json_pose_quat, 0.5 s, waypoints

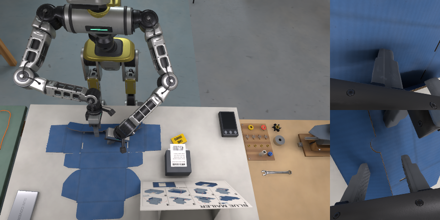R 461 -25 58, 42 0 -91, 91 -1 42, 50. L 507 32 17, 1 -48 -88, -1 -88 48, 0. Base. Camera 937 195 1176, -47 10 -88, 4 100 9
{"right": {"position": [0.461, -0.025, 0.058], "rotation": [0.149, 0.693, 0.689, 0.152], "gripper": 0.050}, "left": {"position": [0.507, 0.032, 0.017], "rotation": [0.246, 0.969, -0.004, 0.008], "gripper": 0.000}, "base": [0.000, 0.000, 0.000]}

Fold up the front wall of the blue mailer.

{"right": {"position": [0.436, -0.025, 0.074], "rotation": [0.075, 0.704, 0.702, 0.076]}, "left": {"position": [0.504, 0.033, 0.007], "rotation": [0.242, 0.970, -0.002, -0.001]}}
